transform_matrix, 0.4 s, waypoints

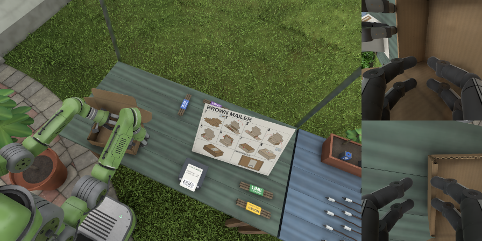R 502 -186 95, 1 1 -100, -20 98 1, 25, tips 18 -20 147, 18 21 148, -18 22 148, -18 -20 147. L 544 -60 86, 24 -75 -61, -16 59 -79, 14, tips 18 15 147, 18 -15 147, -18 -15 146, -18 16 147. Base. Camera 201 -523 1079, 45 17 -88, 42 -91 3
right matrix: -0.980 -0.199 0.008 0.502 -0.199 0.980 0.010 -0.186 -0.010 0.008 -1.000 0.095; gripper: 0.025; thumb: 0.018 -0.020 0.147; index: 0.018 0.021 0.148; middle: -0.018 0.022 0.148; ring: -0.018 -0.020 0.147
left matrix: -0.958 -0.164 0.237 0.544 -0.288 0.592 -0.753 -0.060 -0.017 -0.789 -0.614 0.086; gripper: 0.014; thumb: 0.018 0.015 0.147; index: 0.018 -0.015 0.147; middle: -0.018 -0.015 0.146; ring: -0.018 0.016 0.147
base: 0.000 0.000 0.000

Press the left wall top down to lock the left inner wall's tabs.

right matrix: -0.981 -0.195 0.004 0.501 -0.195 0.981 0.000 -0.185 -0.004 -0.001 -1.000 0.087; gripper: 0.033; index: 0.018 0.029 0.150; middle: -0.018 0.025 0.149; ring: -0.018 -0.020 0.146
left matrix: -0.980 -0.178 0.094 0.504 -0.201 0.890 -0.409 0.018 -0.011 -0.420 -0.908 0.114; gripper: 0.021; thumb: 0.018 0.018 0.147; index: 0.018 -0.018 0.147; middle: -0.018 -0.018 0.146; ring: -0.018 0.018 0.147
